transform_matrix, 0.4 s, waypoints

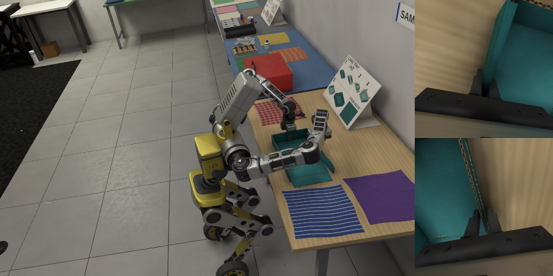R 502 -68 839, -4 1 -100, 99 -11 -4, 18. L 414 95 819, 1 0 -100, -10 -100 0, 9. Base. Camera -216 -1299 2006, 9 80 -59, 96 -22 -15
right matrix: 0.108 0.994 -0.037 0.502 0.994 -0.107 0.008 -0.068 0.004 -0.038 -0.999 0.839; gripper: 0.018
left matrix: 0.995 -0.098 0.006 0.414 -0.098 -0.995 -0.002 0.095 0.006 0.002 -1.000 0.819; gripper: 0.009
base: 0.000 0.000 0.000

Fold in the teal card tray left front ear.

right matrix: 0.148 0.988 -0.030 0.503 0.989 -0.148 0.018 -0.071 0.013 -0.032 -0.999 0.880; gripper: 0.013
left matrix: 0.996 -0.092 -0.002 0.414 -0.092 -0.996 -0.003 0.095 -0.001 0.003 -1.000 0.816; gripper: 0.000
